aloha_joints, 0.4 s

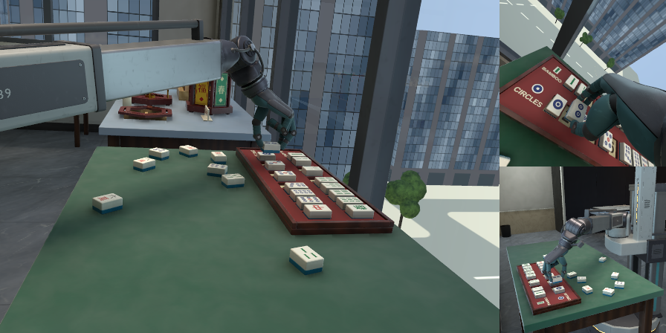R joints -55 96 269 -25 -69 46, 580 651 72, -1 0 -100, 98 22 -1, 38, tips 15 18 122, 24 71 123, 6 71 123, -8 29 64, -17 31 57. Torso joints 499. Base. Camera 491 -364 306, 4 96 -28, 100 -1 9
[-0.959, 1.672, 0.269, -0.438, -1.206, 0.798, 0.41, 0.015, 0.018, 0.122, 0.024, 0.071, 0.123, 0.006, 0.071, 0.123, -0.008, 0.029, 0.064, -0.017, 0.031, 0.057, 0.499, 0.000, 0.000, 0.000]

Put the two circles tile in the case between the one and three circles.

[-0.957, 1.672, 0.271, -0.444, -1.213, 0.808, 0.24, 0.016, 0.028, 0.120, 0.023, 0.066, 0.122, 0.006, 0.066, 0.121, -0.008, 0.029, 0.063, -0.016, 0.030, 0.058, 0.499, 0.000, 0.000, 0.000]
